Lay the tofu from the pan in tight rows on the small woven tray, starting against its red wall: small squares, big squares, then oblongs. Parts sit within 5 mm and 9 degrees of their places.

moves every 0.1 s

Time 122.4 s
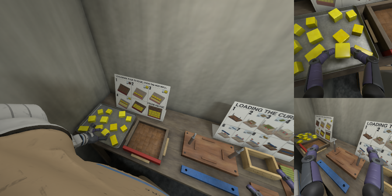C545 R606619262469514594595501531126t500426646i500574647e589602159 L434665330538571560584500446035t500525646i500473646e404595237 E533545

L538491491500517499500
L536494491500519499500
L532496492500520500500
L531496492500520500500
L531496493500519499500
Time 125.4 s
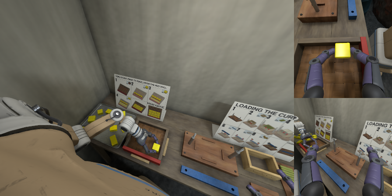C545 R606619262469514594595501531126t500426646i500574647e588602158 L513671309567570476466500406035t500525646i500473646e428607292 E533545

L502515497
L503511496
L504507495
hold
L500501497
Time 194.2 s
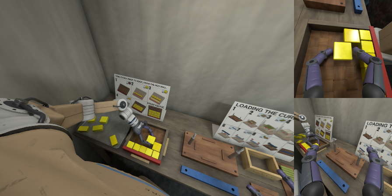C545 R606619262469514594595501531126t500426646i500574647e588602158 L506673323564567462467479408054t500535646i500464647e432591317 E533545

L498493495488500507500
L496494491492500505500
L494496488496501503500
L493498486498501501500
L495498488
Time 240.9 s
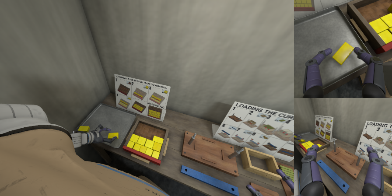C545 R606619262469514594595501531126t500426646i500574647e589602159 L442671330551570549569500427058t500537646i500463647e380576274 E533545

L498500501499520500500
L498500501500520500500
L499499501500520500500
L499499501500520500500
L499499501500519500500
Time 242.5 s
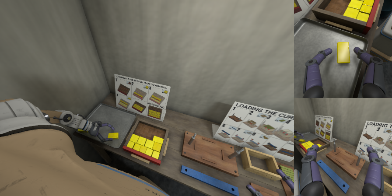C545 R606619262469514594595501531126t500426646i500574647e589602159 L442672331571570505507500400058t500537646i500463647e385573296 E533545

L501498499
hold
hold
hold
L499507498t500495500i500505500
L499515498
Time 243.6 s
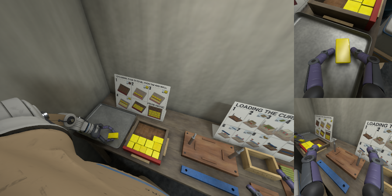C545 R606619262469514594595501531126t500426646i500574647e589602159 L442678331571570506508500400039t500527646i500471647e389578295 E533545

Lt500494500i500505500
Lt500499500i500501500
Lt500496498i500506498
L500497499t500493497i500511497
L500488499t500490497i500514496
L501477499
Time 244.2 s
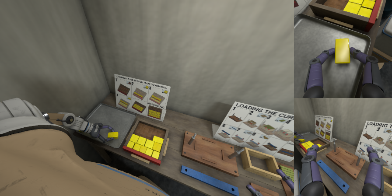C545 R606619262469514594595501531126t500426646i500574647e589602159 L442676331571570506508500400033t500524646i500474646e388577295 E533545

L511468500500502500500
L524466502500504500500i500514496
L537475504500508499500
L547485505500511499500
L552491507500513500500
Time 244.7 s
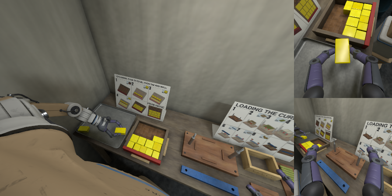C545 R606619262469514594595501531126t500426646i500574647e589602159 L459663333571570497496500400033t500523646i500474646e387571300 E533545

L553493507500514500500
L553496506500514500500
L554498506500514500500
L553500506500514500500
L552501506500512500500
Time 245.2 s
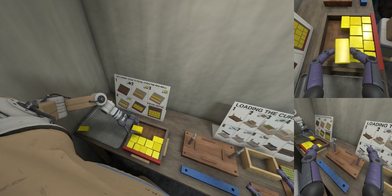C545 R606619262469514594595501531126t500426646i500574647e589602158 L487663336569570479471500404033t500523646i500474646e407583312 E533545

L551507505500509500500
L543514504500504501500
L528521501
L513524498
L506519495501500500500
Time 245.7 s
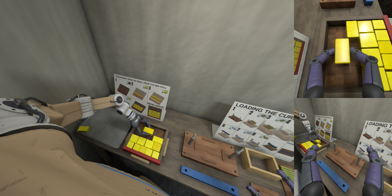C545 R606619261469514594595501531126t500426646i500574647e588602158 L502673337567570475465499406033t500523646i500474646e430589318 E533545

L505511494
L503504496
hold
L499499499
hold
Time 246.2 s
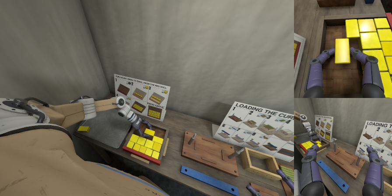C545 R606619261469514594595501531126t500426646i500574647e588602158 L504675336567570475465500406033t500523646i500474646e433591318 E533545

Lt500494498i500510497
L500498500499500501500t500498499i500504499
L500497500497499503500t500501500i500499500
L501495500493498507500t500503500i500497500
L501494499488497511500t500504500i500496500
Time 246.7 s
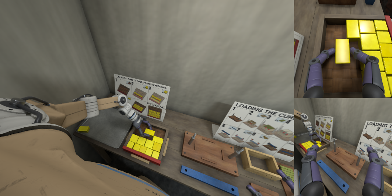C545 R606619262469514594595501531126t500426646i500574647e588602158 L504674336563573471467491406038t500526646i500472646e436590319 E533545

L502493499486497513500
L502492498486497513500e549482513
L500492495489497511500t500502500i500501500e535486507
L497494491493498508500i500501500e515494503
L494497486496499504500e490502499
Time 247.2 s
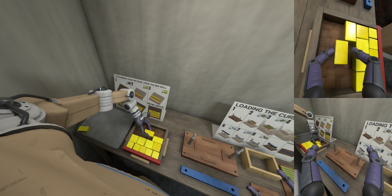C545 R606619261469514594595501531126t500426646i500574647e588602158 L503672333551576459476467409044t500530646i500470647e451583324 E533545

L493498484e474507498
L493498486e474507497
L495498489e483505497
L497498493e491503498
L498498496
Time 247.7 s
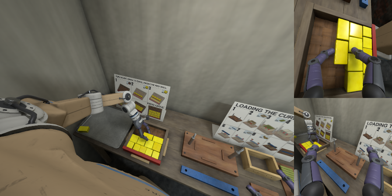C545 R606619261469514594595501531126t500426646i500574647e588602158 L502672328550576459476466409044t500530646i500470647e441586322 E533545

hold
L499498498
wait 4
Li500501500
L499499498
hold
hold
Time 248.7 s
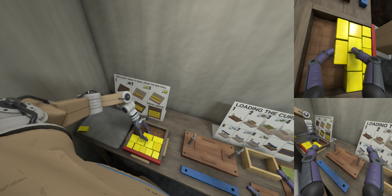C545 R606619261469514594595501531126t500426646i500574647e588602158 L501672328551576459476466409044t500530646i500469647e440587322 E533545

L498487503t500506500i500495500
L495477508t500518500i500482500
L482478516500498500500t500516500i500482500
L468485523501495499500i500489500
L459490527502489498500
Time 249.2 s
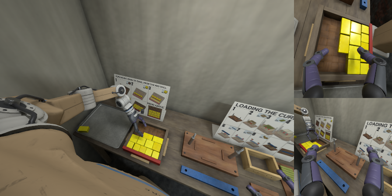C545 R606619261469514594595501531126t500426646i500574647e588602158 L492664336553576463481468407077t500547646i500453647e432583324 E533545

L458493526502485498500
L461494523503483497500
L466495521503482497500
L469496518503481498500
L469496516504481498500
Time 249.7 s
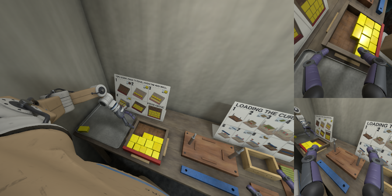C545 R606619261469514594595501531126t500426646i500574647e588602158 L474662348564575485510473404078t500547646i500453647e412581317 E533545

L467496515505481498500
L467496513504481498500
L467496510504482499500
L467497508504482499500
L466498506505481499500e471488476
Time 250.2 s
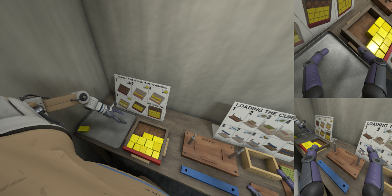C545 R606619262469514594595501531126t500426646i500574647e589602158 L457661356566574513541479411078t500547646i500453647e394578305 E533545

L466499503505481499500
L465499500505481500500
L465500498504482500500
L465500495504482500500
L465501493504481501500
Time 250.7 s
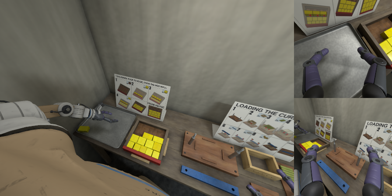C545 R606619262469514594595501531126t500426646i500574647e589602158 L438660356557573539568485428078t500547646i500453647e383572292 E533545

L465502491505481502500
L465502489505481502500
L466502487504481501500
L467502487504481501500
L466502487504481502500e500510460
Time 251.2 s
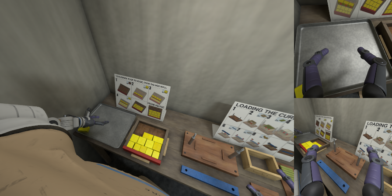C545 R606619262469514594595501531126t500426646i500574647e589602159 L420662351537571560589491455078t500547646i500453647e378572275 E533545

L466502487504481503500e505516455
L468502487504482503500e509517457
L466503486503482503500e510514462
L461503485503482503500e512513463
L456504484503483503500e512510468
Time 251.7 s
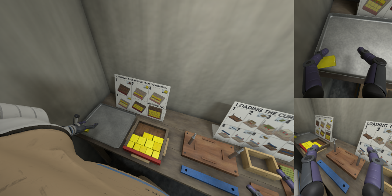C545 R606619262469514594595501531126t500426646i500574647e589602159 L400664345512568572599498486078t500547646i500453647e382579254 E533545

L457507485502487503500e510508478
L463510489501492502500e510509487
L477515496e510514497
L491517501e509514505
L499512502e505509505
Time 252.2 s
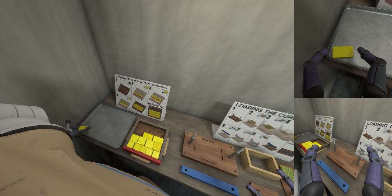C545 R606619262469514594595501531126t500426646i500574647e589602159 L387671342504567574600500495078t500547646i500453647e387584249 E533545

Le502503502
hold
hold
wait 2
L500499501
hold
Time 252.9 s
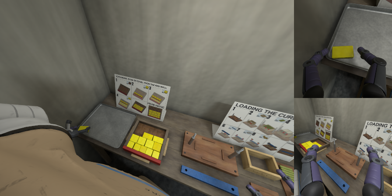C545 R606619262469514594595501531126t500426646i500574647e589602159 L387672342503567574600500495078t500547646i500453647e388585249 E533545

L501499501
hold
hold
hold
L501505500500499500500
L502510500
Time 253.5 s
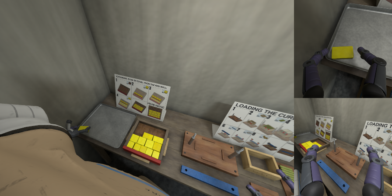C545 R606619262469514594595501531126t500426646i500574647e589602159 L387672342503567574600500496078t500547646i500453647e388586250 E533545

L503509500
L503504500
L505501499
L507499499
L506498500
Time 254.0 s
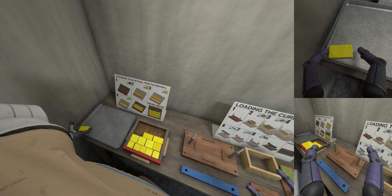C545 R606619262469514594595501531126t500426646i500574647e589602159 L389675342503567574600500496078t500547646i500453647e390589250 E533545

L503499500
L500501500
L497503500
L497505500
L499506499
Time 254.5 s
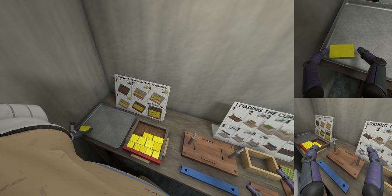C545 R606619262469514594595501531126t500426646i500574647e589602159 L389677343503567574600500496078t500547646i500452647e391590251 E533545

L500505499
L500501500
hold
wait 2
Lt500495500i500504500
hold
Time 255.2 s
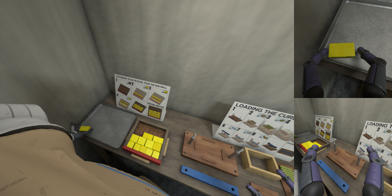C545 R606619262469514594595501531126t500426646i500574647e589602159 L389678342503567574600500496077t500546646i500453647e392590251 E533545

Li500504500
Lt500496500i500505500
Lt500496500
Lt500495500i500505500
Lt500499500i500500499
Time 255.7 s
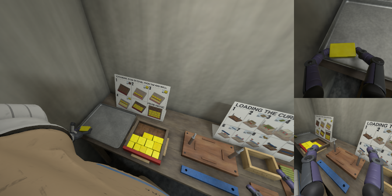C545 R606619262469514594595501531126t500426646i500574647e589602159 L389678342503567574600500496065t500540646i500458647e392590251 E533545

Lt500497499i500505499
Lt500494499i500511499
Lt500491499i500515499
hold
Lt500489499i500514498
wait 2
L500487499
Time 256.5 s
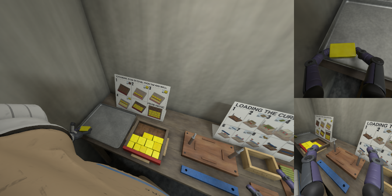C545 R606619262469514594595501531126t500426646i500574647e589602159 L389678342503567574600500496062t500539646i500460647e392590251 E533545

L502476499
L515471496e491485486
L530474492500499500500e497490482
L543484489500498500500e509502480
L550494488501497500500e520514480
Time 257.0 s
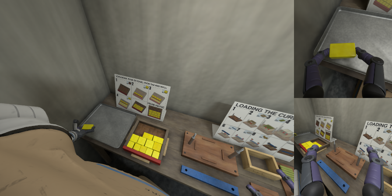C545 R606619262469514594595501531126t500426646i500574647e589602159 L403667339501568574600500498062t500538646i500460647e390586244 E533545

L555498487501496500500
L554499487500496500500
L554499487500496500500
L554500487500496500500
L551502488501497500500
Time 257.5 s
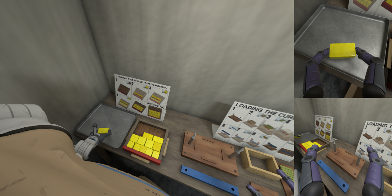C545 R606619262469514594595501531126t500426646i500574647e589602159 L431667332495568573600500506062t500538646i500460647e409597234 E533545

L546507489501497500500e541517492
L533517492e530513500
L515525496e517509505
L504523499
L500516500
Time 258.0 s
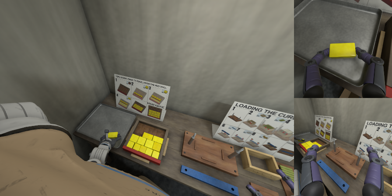C545 R606619262469514594595501531126t500426646i500574647e588602159 L442676330494567574600501508062t500538646i500460647e423604234 E533545

L499508500499500499500
hold
hold
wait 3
L498499500
hold
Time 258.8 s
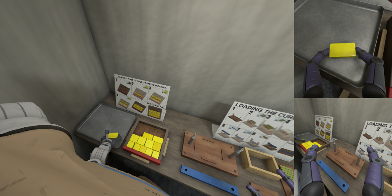C545 R606619262469514594595501531126t500426646i500574647e588602159 L442678330494568573600500508062t500538646i500460647e423604235 E533545

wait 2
Lt500495499i500508499
Lt500501500i500501500
Lt500502500i500498500
Lt500504500i500496500
Lt500508500i500493500
Lt500507500i500495500
Lt500504500i500498500
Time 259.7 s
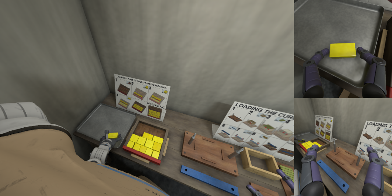C545 R606619262469514594595501531126t500426646i500574647e588602159 L442678330494568574600500508077t500547646i500453647e423604235 E533545

hold
L499498500
L499496500
L499492500
L499486500
L499484499
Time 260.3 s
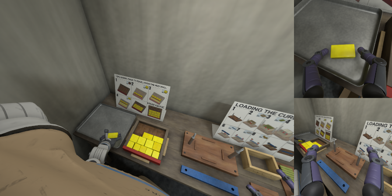C545 R606619262469514594595501531126t500426646i500574647e588602159 L442675330494568573600500508078t500548646i500453647e422603234 E533545

L499484499
L499488500
hold
hold
hold
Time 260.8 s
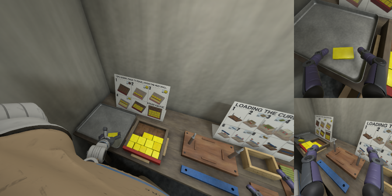C545 R606619262469513594595501531126t500426646i500574647e588602159 L442670330494568573600500508078t500548646i500453647e421602232 E533545

L498500501500508500500t500494500i500505500
L497500501500515500500
L496500500500519500500i500505500
L497500500499520500500t500496500i500505500
L497500500499519500500t500496500i500505500
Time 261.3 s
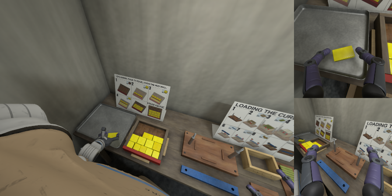C545 R606619262469513594595501531126t500426646i500574647e589602159 L442670330511568573599501484066t500541646i500459647e407597236 E533545

L497500501499519499500t500499500i500503500
L498500501499519499500t500495499i500508499
L498500501499519500500t500498500i500503500
L498500501499520500500t500494499i500508499
L498500501499519500500t500501500i500498500
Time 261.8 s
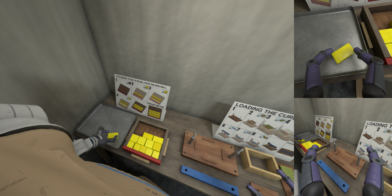C545 R606619262469514594595501531126t500426646i500574647e589602159 L442671330535569564587500451053t500536646i500466646e392590247 E533545

L498500501499519500500e479485530
L498499501500520500500
L498500501500520500500
L498500501499519500500
L499500501499519500500
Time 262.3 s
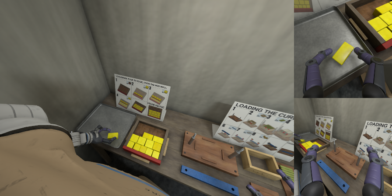C545 R606619262469514594595501531126t500426646i500574647e589602159 L441671330554569547566500425057t500537646i500464646e384583262 E533545

L499499501499519501500
L499499501500519501500
L499499501500519500500
L499500501499519500500
L499500502499517501500
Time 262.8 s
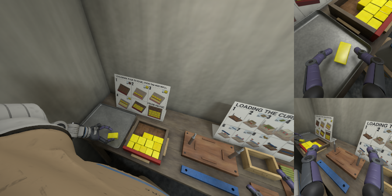C545 R606619262469514594595501531126t500426646i500574647e589602159 L441672330566570528540500408057t500538646i500464646e382579277 E533545

L499499501500511501500
L499499500500505500500
hold
hold
hold
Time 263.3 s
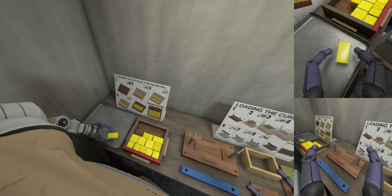C545 R606619262469514594595501531126t500426646i500574647e589602159 L441672331569570519526500404057t500538646i500464646e383578282 E533545

hold
L501498498
hold
hold
hold
L501506499t500495500i500505500
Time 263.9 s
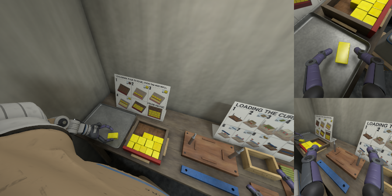C545 R606619262469514594595501531126t500426646i500574647e589602159 L441672330569570519526500404057t500537646i500464646e383578282 E533545

L501513499
L501513499t500495500
L500509499t500496500i500504500
L500504499t500496500i500504500
L500501499t500496500i500504500
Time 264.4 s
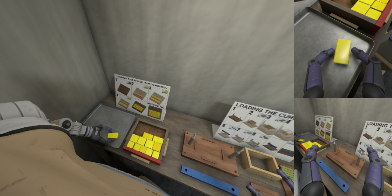C545 R606619262469514594595501531126t500426646i500574647e589602159 L442677330569570519526500404043t500530646i500470646e386583283 E533545

Lt500496500i500504500
L499499499t500496500i500504500
Lt500496500i500504500
Lt500499500i500499500
Lt500498499i500504499
Lt500494499i500510498
Lt500492498i500514497
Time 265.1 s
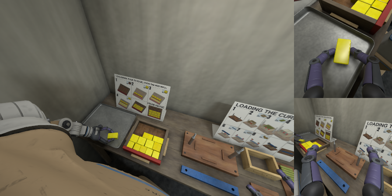C545 R606619262469514594595501531126t500426646i500574647e589602159 L441678330569570519526500404035t500526646i500474646e386583283 E533545

Li500512497
Lt500491498i500513497
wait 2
L500488499500499500500
L502476500500500500500
L512468503500502500500
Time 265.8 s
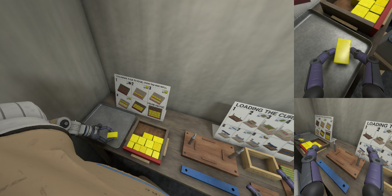C545 R606619262469514594595501531126t500426646i500574647e589602159 L442673330568571519527500404034t500525646i500475646e384579282 E533545

L524467506500506500500
L538475510500511500500
L547485513500515499500
L551492515500517499500
L551495515500518500500
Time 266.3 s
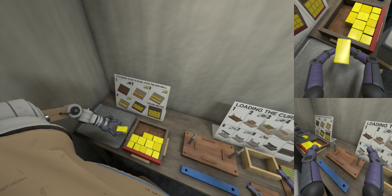C545 R606619262469514594595501531126t500426646i500574647e589602159 L461663336571570505507500400034t500525646i500475646e389580294 E533545

L551498515500518500500
L551500514500517500500
L551504513501513500500
L545508512501507501500
L528517508500503501500
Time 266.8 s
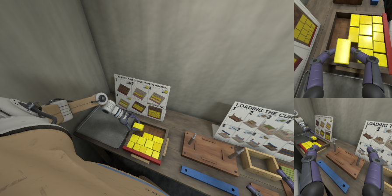C545 R606619262469514594595501531126t500426646i500574647e588602158 L487666343570570487482500402034t500525646i500475646e413589311 E533545

L512523503
L500520501
L495512501
L495505501
hold
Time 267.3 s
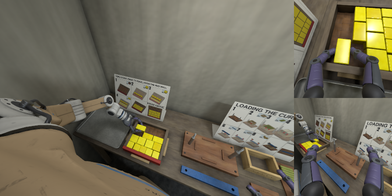C545 R606619261469514594595501531126t500426646i500574647e588602158 L489674344570570486481500402034t500525646i500475646e422591314 E533545

hold
hold
L499499497
L498500495
L498500494500501500500
